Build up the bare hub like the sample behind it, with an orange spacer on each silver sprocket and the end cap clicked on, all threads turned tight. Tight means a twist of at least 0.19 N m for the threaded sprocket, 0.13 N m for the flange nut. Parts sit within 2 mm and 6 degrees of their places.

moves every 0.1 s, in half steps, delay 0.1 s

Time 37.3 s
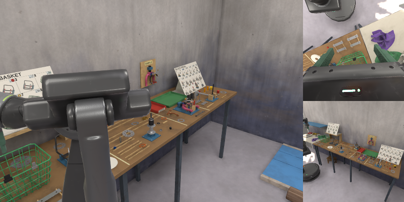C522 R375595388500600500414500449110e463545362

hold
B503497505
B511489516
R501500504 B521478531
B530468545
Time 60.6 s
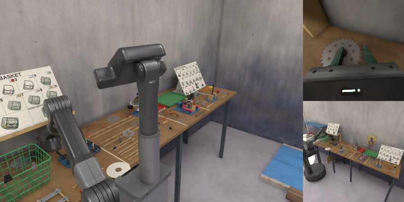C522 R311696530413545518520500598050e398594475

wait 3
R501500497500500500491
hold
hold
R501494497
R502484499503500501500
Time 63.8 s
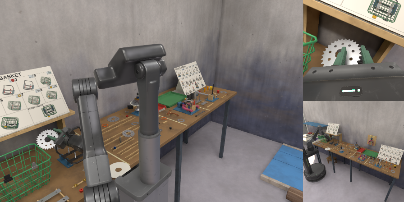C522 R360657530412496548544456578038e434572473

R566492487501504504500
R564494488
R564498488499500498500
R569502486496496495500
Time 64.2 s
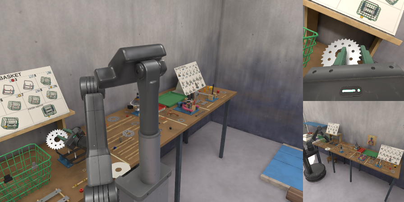C522 R375656528413495549546456577038e442569472

R581508482492490488500
R594516477484484480500
R607524472480478473500
R616532469477472470500
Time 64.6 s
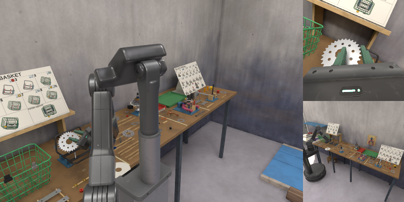C522 R394659524409508541534459585038e455564467

R620540468472466470500
R618544468470462470500
R618548466469460473500
R615552465470460477500
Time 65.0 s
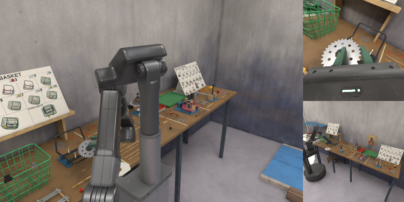C522 R420667517407534512502473596038e465565467

R609560467472462480500
R600568471474464486500
R579570476480472490500
R553570483485480495500
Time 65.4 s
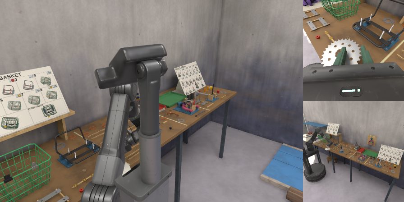C522 R444681511413544479474494596038e474577479

R528562490492488496500
R513552495
R503528497
hold
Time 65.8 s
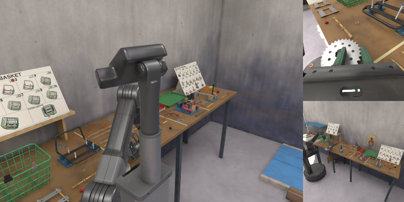C522 R449693509416545470467500594038e477585486

hold
hold
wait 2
R500500500
hold
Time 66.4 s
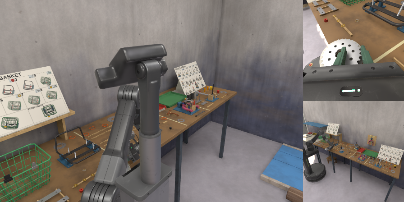C522 R449694509416545470467500594038e477585486

R497498499
hold
hold
hold
R501504497496498499500
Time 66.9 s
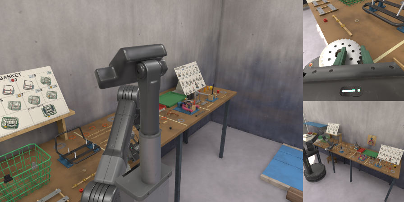C522 R449694509416545470467500594038e476585486

R499506496491496499500
R499508496491496499500
R499506498494496500500
R499504498
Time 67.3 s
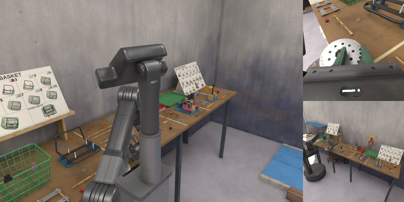C522 R449695509417544466464505593038e476588488

R499502498498498501510
R499500496499500498508
hold
hold
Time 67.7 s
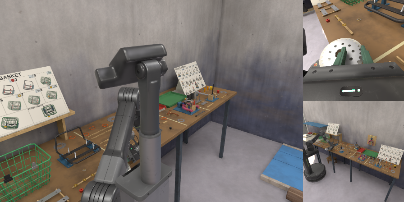C522 R449696509417544465464506593038e476588488

hold
hold
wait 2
R501480497497504497500
R504458494494514494500
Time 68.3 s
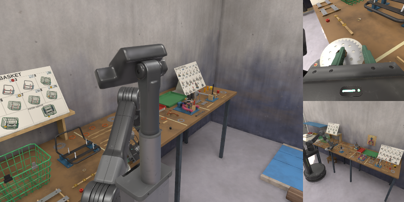C522 R449695509417544465464506593046e476587487

R515450484485534486500
R527458473472552482500
R533470469467562486500
R533482469467564491480
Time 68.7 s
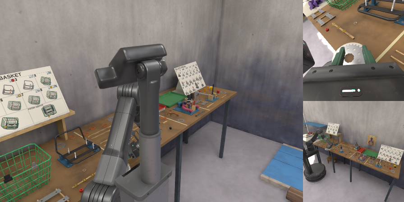C522 R453686505414548483494523597046e480574474

R532492470468564499500
R528498471466564506500
R528502471466564512500
R526504472466562518500
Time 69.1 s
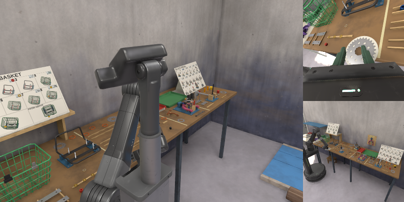C522 R460685499413547514538547579026e489569464

R524506472467560527500
R524510472469556532500
R521514471469552539500
R520518472469550545500
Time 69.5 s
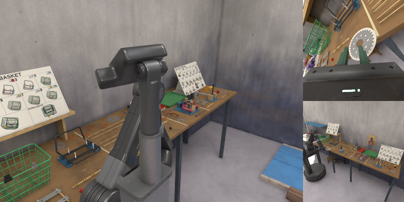C522 R466686493417536542553573543026e503574460

R518522472474544552500
R515528471475540556500
R505538477476534557500
R493542486480526556500
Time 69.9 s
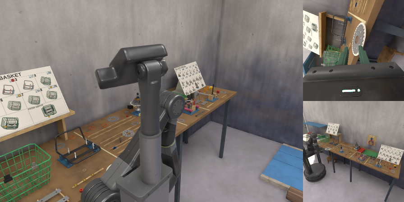C522 R470692487424514564527596510026e525594462

R480532503487518541500
R469518522494510524500
R462506531498502511500
R465502532499500503500
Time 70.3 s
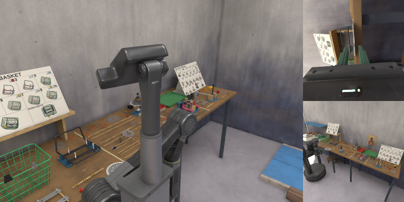C522 R465698489430500572500600500026e529609470

R476500523
R485498512
R493498505
R496500501500500500474
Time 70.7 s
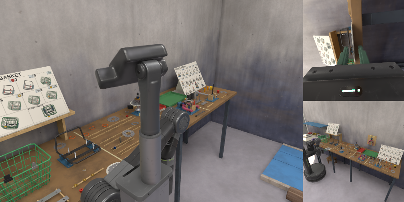C522 R461698493430500572500600500026e525609474

hold
hold
hold
hold
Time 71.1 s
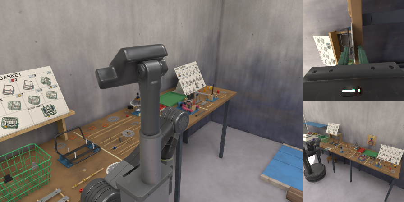C522 R461698494430500572500600499004e525609475

hold
hold
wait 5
R497494499
R498484501
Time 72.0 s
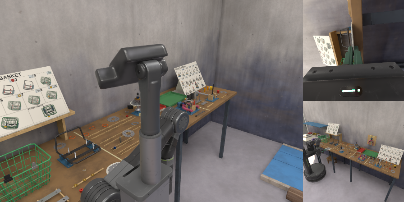C522 R461698494430500572500600499003e525609474

R500468506
R505454515
R515442531
R526434548502502499500
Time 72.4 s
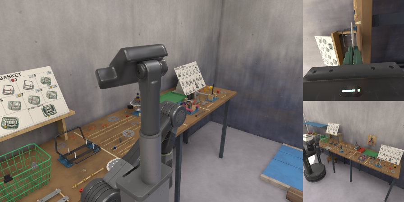C522 R463689497430501571500600499003e519596471

R538430569502504499500
R545430584500504500500
R548432593501506502500
R550436599501506502500
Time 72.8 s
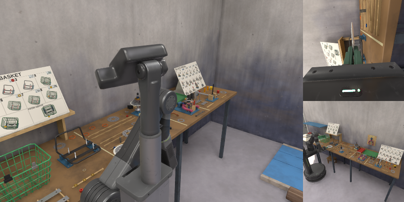C522 R472674515432501573500600499003e507579464

R554440602500506500500
R554444604502508499500
R554448604502508499500
R555452606500506500500
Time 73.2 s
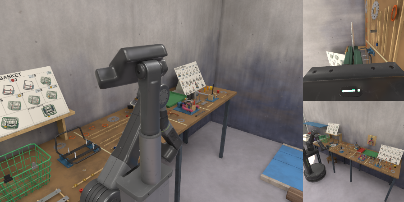C522 R484661538435501576501600499003e501574462

R557456607501506502500
R557460607501506502500
R555466606502506499500
R550470599502506499500
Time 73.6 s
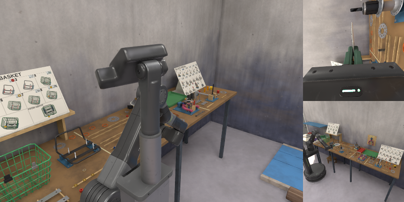C522 R496652561438501578500600499003e500577467

R544480586
R538490569500504500500
R526506548
R517520530
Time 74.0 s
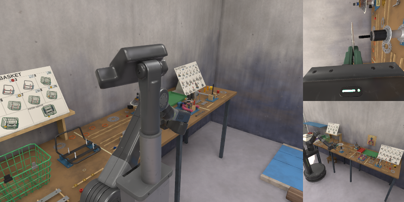C522 R504650577439501580501600499003e502583473

R507538514
R501546504
R499550498
R499544496
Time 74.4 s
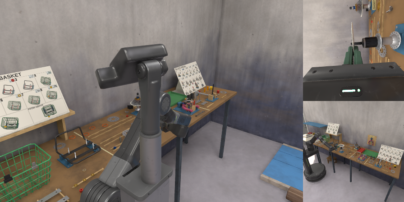C522 R505659579440501580500600499003e505590477

R499524498
R499506498
hold
hold
hold
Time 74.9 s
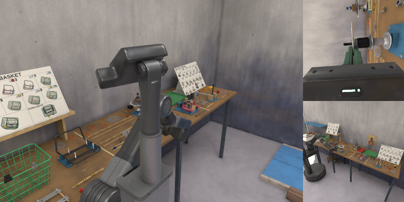C522 R505663579440501580501600499003e506592478

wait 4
R497498499
R494500502503498501500
R494504502
R496508501
R497510499
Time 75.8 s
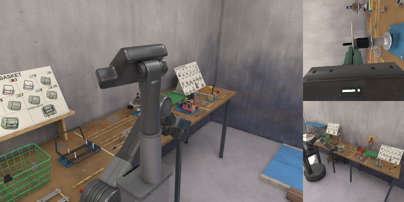C522 R505664580439500579500600500003e506593479

R497512499
R497516499
R497520499
R497500499497500499510
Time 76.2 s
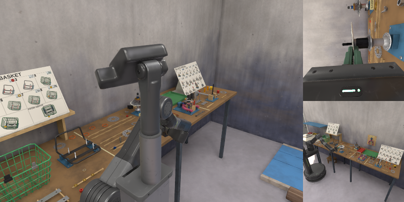C522 R505664580439497579498600503004e507595480

R497498499495500498505
hold
hold
hold
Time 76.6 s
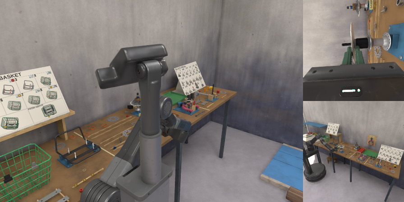C522 R505664580439499579499600501008e507594479

hold
R499500498499500498492
hold
hold
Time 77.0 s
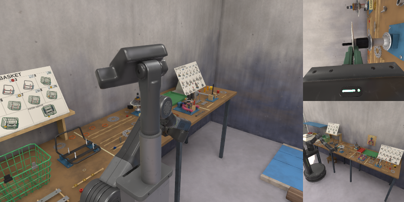C522 R505664580439499579500600501003e506594479

R499502498498500501500
R499500498
R499498496
R501498496499500498500
R502496493499500498500
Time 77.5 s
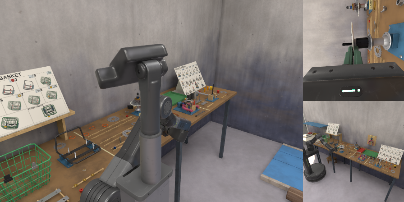C522 R505664579439500579499600500003e506593479

R502496495499500498500
hold
R499496498500500500500
hold
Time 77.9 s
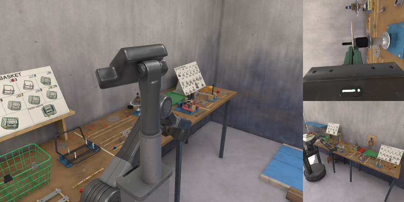C522 R505664579439501579501600499003e506593478

hold
hold
R498502501
R497508499
R499510498
